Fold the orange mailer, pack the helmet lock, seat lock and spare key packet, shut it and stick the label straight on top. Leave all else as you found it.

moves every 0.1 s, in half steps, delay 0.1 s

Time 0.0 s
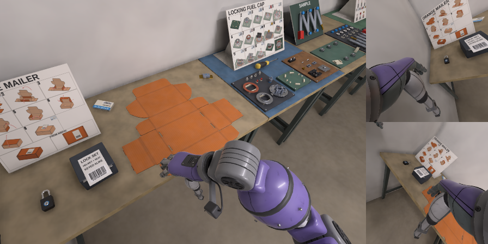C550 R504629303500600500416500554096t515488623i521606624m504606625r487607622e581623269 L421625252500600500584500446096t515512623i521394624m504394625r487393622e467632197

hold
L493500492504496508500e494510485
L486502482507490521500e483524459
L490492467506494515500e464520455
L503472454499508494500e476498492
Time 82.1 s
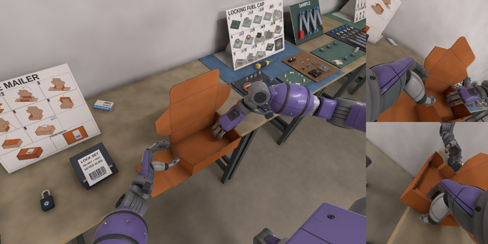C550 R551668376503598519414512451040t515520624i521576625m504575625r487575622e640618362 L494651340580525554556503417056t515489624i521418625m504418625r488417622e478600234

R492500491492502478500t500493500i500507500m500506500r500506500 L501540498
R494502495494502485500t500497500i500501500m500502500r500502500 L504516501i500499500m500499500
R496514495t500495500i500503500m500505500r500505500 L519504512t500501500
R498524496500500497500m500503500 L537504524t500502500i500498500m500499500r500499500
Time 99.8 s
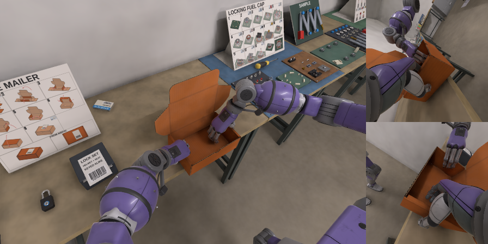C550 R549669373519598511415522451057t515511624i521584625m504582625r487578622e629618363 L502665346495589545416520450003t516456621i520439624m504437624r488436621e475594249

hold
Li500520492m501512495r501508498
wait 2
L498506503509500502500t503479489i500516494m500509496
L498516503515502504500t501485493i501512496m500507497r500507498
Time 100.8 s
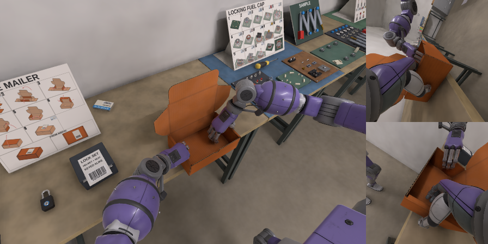C550 R549669373519598511415522451057t515511624i520584625m504582625r487578622e629617363 L501667347494583556414524455005t514458622i521439624m504438625r487437621e477600245

L499530502508502503500t503489496i500506498m500502499r500501500
Lt503484494i500507498m500502500r500501500
Lt504480492i500508497m500503499
Lr500502499
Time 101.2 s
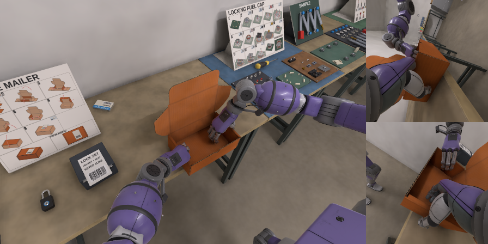C550 R549669373519598511415522451057t515511624i520584625m504582625r487578622e629617363 L502669348491580560414524456005t514461622i521441624m504439624r488438621e479603244

hold
Lt504482493
R506512502 L497522500501504498500t505479491i499510497m500504499
R508490503t500499500m500501500r500502500 L498516503489500501500t506471484i499515494m500507497r501503499
R508460506t500498500m500503500r500505500 L496510505476496504500t506469483i499516493r501504499
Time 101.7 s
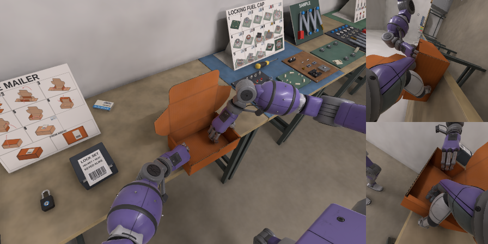C550 R549669373519598511415522451057t515511624i520584625m504582625r487578622e629618363 L502669347491580559414524455005t513460622i521441623m504439624r487438621e478603245

R502422507t500495500i500503500m500506500r500509500 L498506506476496504500i499518492m500509496
R502404504t500498500i500501500m500503500r500506500 L498504503480496502500
R503398502500502500500t501494500i500505500m500505500r500507500e500458526 Lt507470483i499519492m501510496
R509404505500506503500m500504500e509458525
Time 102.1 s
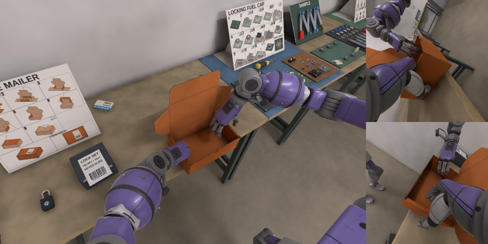C550 R551655374521597512416524451063t514508624i521586625m504586625r487586622e630613367 L501669348487588546415514449003t513458621i520440624m504439624r488437621e475593252

R538432517501524508500
R568458530502542514500t500499500 L503506500
R586474536499552517500 L514506505497498500500
R589476539501554518500 L527506511
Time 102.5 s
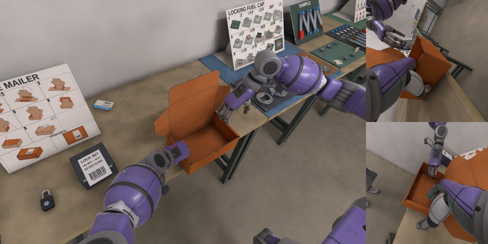C550 R558640377517598510408519466071t515504624i521590625m504590625r487590622e641607369 L500669348487588545415513449003t513458621i520440624m505439624r488438621e475592253

R586476539501554518500 L538506517t507471484m500509497r500504499
R583478537501552518500 L541506519
R587478537501554518500 L544506522498500499500
R587478537501552518500 L545506520t506472485m500508497
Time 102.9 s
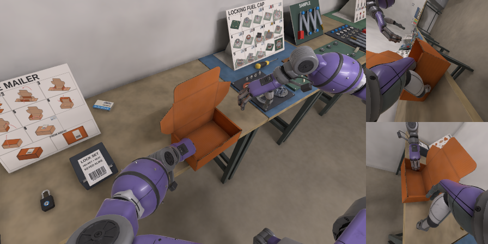C550 R576634385506600507400505505071t515504624i521590625m504590625r487590622e667600363 L507669351486588545416513448003t513458622i519440624m504440624r488439621e475589259

R587476537502554520500 L545506520
R584476535504552518500 L544506519
R583474534502552517500e551322451 L544506519498500499500t505473486i501518493m500507497
R578474533501548518500e525348451 L542506517
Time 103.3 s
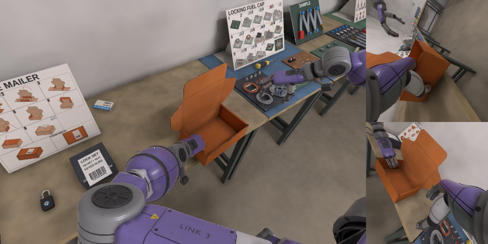C550 R594629393495599509410491544071t515504624i521590625m504590625r487590622e688576352 L515669356486588545416513448003t514458622i519440624m504440624r488439621e477582271

R559480525501536516500e513406460 L542506517498498499500
R533492513499520507500 L539506518t504474487m501507497r500502500
R515498507500510503500 L526506512497500500500t504475487i498517493
hold
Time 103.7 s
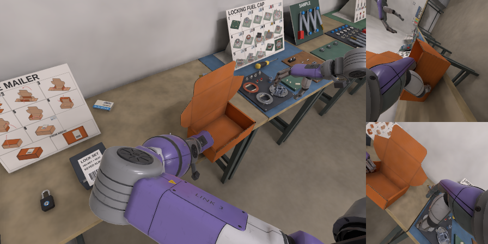C550 R606625398487599511426483565071t515504624i521590625m504590625r487590622e691554344 L524669360486588545417514447003t514458622i522440624m504440624r488439621e482576284

L502506497m500506497r500503499
hold
B501500500
B507500500
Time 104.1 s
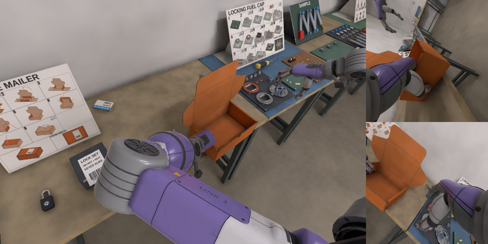C550 R607625398487598512427482566071t515504624i521590625m504590625r487590622e692553344 L525669361486588544416513447003t513458622i519440624m504439624r487439621e483575286

Lt505474486i501518492m501507497 B519500500
B532501500
B545501500
B554501500
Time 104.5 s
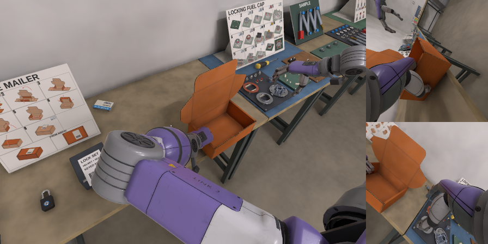C550 R603625403487598512427482566071t515504624i521590625m504590625r487590622e687553349 L521669366486588544416513447003t514458622i522440624m505439624r487439621e479575292

B560501500
B563502500
B563502499
B559501499
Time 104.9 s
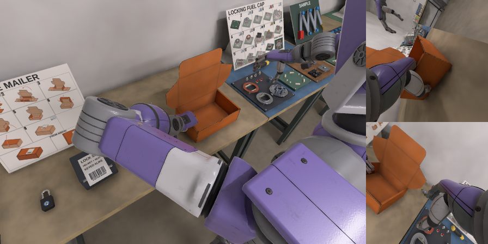C550 R588625424487598512427482566071t515504624i521590625m504590625r487590622e673554369 L506669386486589544416513447003t514458622i522440624m505439624r487438621e464574311

B552501500
R503500500 B542501500
B532501500
B519500500
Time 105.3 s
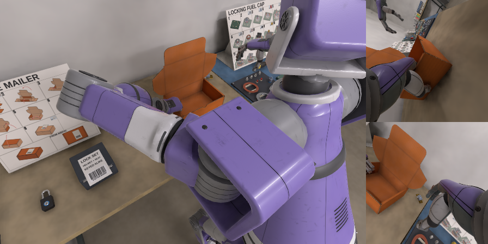C550 R574625443487598512427483566071t515504624i521590625m504590625r487590622e659554388 L493669405486589544416513447003t514458622i522440624m505439624r487438621e451574330

hold
hold
hold
hold
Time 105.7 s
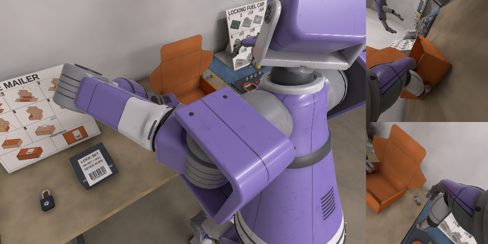C550 R572625446487598512427483566071t515504624i521590625m504590625r487590622e657554391 L490669409486589544416513447003t513458622i522440624m505439624r487438621e448575334

Lt504473486r500505498
hold
hold
L500500500500500500500
hold
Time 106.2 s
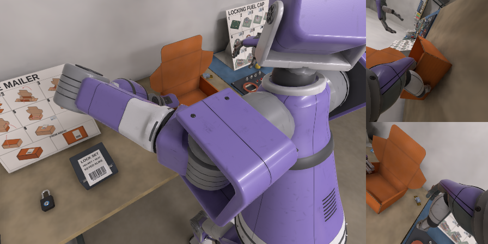C550 R572625446487598512427482566071t515504624i521590625m504590625r487590622e657553391 L490669409486589544416513447003t514458622i522440624m505439624r487438621e448574334

hold
hold
hold
R484508523499488494500t500499500i500501500m500501500r501501500 Lt503479490i498514495m500505498r501504499
R468516544497474490500 Lt501493497i499505498m500502499r500501500
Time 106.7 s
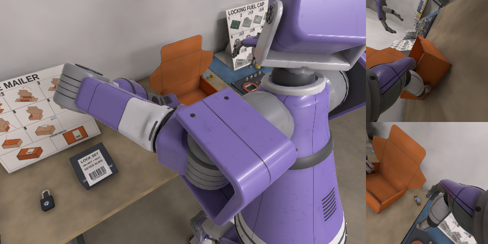C550 R572625446487598512427482566071t515504624i521590625m504590625r487590622e657553391 L490669409486588544416513447003t514458622i522440624m505439624r487438621e448574334

R463522555494468488500 Lt500501500i501500500m500499500r499500500
R466528560494464488500e463690542 Li501499500r500499500
R468540564494458488500e426672546 Lt500501500i500499500m500498500r500498500
R458550571494450488500 Lm500499500
